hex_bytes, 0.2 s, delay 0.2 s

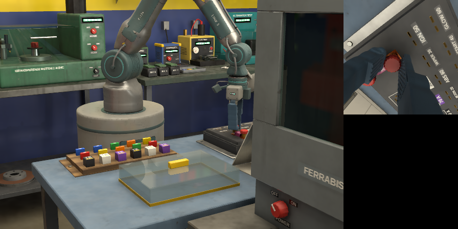R 221 425 1574, -1 100 0, 37 0 93, 24. Base. Camera 499, 0 24 97, 100 0 0

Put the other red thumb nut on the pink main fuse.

7BE7EE7FF8147FCD2BFF5800800800
